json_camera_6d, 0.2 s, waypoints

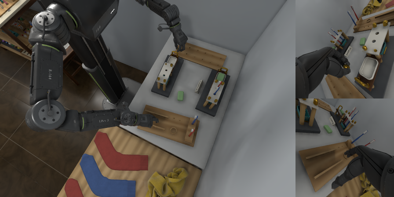R -3 124 883, 8 39 92, 99 -14 -2, 81, tips 13 -11 103, 20 89 104, 5 89 105, -8 34 56, -18 33 50. L 181 -294 981, 8 39 92, -59 -72 36, 6, tips 13 -29 104, 20 -46 105, 5 -50 105, -9 -36 47, -18 -35 43. Base. Camera 978, -8 -39 -92
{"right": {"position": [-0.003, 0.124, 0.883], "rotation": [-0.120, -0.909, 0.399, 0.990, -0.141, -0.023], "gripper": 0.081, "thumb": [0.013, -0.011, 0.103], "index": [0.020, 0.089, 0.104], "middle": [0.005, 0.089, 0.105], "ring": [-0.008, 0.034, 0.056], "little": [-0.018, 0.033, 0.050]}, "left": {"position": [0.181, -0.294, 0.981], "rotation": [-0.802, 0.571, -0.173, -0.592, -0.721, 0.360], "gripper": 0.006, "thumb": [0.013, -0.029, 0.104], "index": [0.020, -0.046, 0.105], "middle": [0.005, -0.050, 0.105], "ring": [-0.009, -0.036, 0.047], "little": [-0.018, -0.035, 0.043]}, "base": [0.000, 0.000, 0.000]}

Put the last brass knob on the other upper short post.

{"right": {"position": [-0.002, 0.124, 0.883], "rotation": [-0.120, -0.909, 0.399, 0.990, -0.141, -0.023], "gripper": 0.081, "thumb": [0.013, -0.011, 0.103], "index": [0.020, 0.089, 0.105], "middle": [0.005, 0.089, 0.105], "ring": [-0.008, 0.034, 0.055], "little": [-0.018, 0.033, 0.049]}, "left": {"position": [0.113, -0.233, 0.966], "rotation": [-0.941, 0.331, -0.064, -0.329, -0.857, 0.397], "gripper": 0.000, "thumb": [0.014, -0.039, 0.100], "index": [0.019, -0.040, 0.103], "middle": [0.005, -0.045, 0.103], "ring": [-0.009, -0.035, 0.048], "little": [-0.018, -0.034, 0.044]}, "base": [-0.001, 0.001, 0.000]}
